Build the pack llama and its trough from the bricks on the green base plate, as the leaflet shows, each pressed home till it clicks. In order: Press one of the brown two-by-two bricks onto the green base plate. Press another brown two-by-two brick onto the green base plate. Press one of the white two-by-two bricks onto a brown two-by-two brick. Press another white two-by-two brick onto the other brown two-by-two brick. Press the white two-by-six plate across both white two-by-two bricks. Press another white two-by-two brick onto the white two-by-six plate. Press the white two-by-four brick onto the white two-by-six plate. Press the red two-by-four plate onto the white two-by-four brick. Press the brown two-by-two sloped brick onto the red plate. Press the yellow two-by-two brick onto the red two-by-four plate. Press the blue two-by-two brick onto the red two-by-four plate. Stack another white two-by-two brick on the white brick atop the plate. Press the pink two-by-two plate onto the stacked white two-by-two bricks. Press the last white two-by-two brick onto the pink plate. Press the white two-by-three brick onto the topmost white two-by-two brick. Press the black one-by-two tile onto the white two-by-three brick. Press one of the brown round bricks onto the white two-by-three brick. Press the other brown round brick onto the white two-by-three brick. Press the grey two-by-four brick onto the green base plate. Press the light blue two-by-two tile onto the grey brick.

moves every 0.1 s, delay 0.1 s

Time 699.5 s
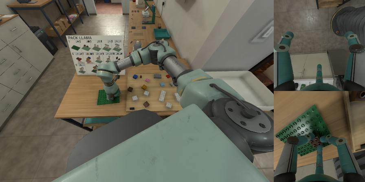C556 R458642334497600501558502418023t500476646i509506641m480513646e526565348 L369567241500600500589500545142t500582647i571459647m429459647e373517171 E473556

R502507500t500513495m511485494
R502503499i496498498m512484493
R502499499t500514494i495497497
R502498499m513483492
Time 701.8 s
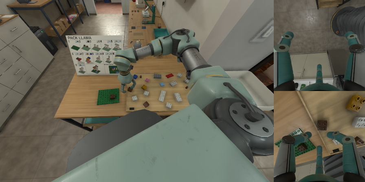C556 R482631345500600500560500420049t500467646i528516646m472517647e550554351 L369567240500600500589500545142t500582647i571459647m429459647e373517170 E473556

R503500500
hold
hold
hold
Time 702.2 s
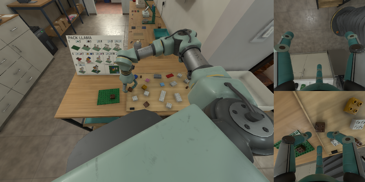C556 R484631345500600500560500420049t500467646i528516646m472517647e552555351 L369567240500600500589500545142t500582647i571459647m429459647e373517171 E473556

hold
hold
hold
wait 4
R503510503
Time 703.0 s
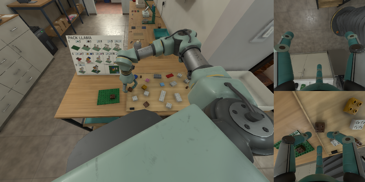C556 R484631345500600500560500420049t500467646i528516646m472517647e552555351 L369567240500600500589500545142t500582647i571459647m429459647e373517170 E473556

R505521506500501500500
R506529506
R505529504
R503521502
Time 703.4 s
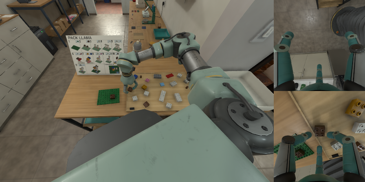C556 R485637347501600500560500420049t500467646i528516646m472517647e552557350 L369567240500600500589500545142t500582647i571459647m429459647e373517171 E473556

hold
hold
hold
hold
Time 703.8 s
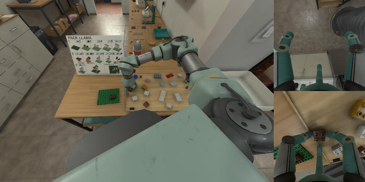C556 R485641347500600500560500420049t500467646i528516646m472517647e552561350 L369567240500600500589500545142t500582647i571459647m429459647e373517170 E473556

hold
Rt500507500i493496500m508495499
Rt500502500i498499499m503498499
Rt500507498i490494496m511493496
Rt500504500i496498500m504497500
Rt500503501i498499501m502498501
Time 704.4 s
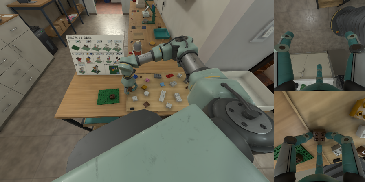C556 R485642347500600500560500420039t500471646i524514645m477513646e552561350 L369567240500600500589500545142t500582647i571459647m429459647e373517170 E473556

Rt500497501i504502502m501500502
Rt500504498i493495497m506497497
Rt500512495i484490492m515491492
Rt500521491i475485486m523487486
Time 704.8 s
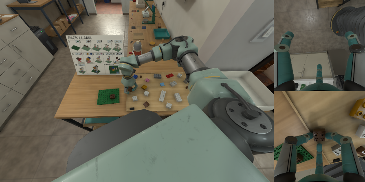C556 R485641347500600500560500420031t500474646i521513646m483510645e552561350 L369567240500600500589500545142t500582647i571459647m429459647e373517170 E473556

Ri478485488m518490490
R501496499500500501500t500517493i481483489m511494494
R501490499t500512496i488486494m504498499
R494483496500498501500t500511496i489486494
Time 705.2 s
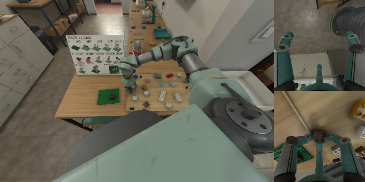C556 R485641347500600500560500420022t500476645i517514645m491505641e552561350 L369567240500600500589500545142t500582647i571459647m429459647e373517170 E473556

R481476492500494500500i489485493
R462475484500487500500i490486493m504498498
R441477476500479500500t500510496i491486494m503499499
R426482469500473500500i492486494m502500499
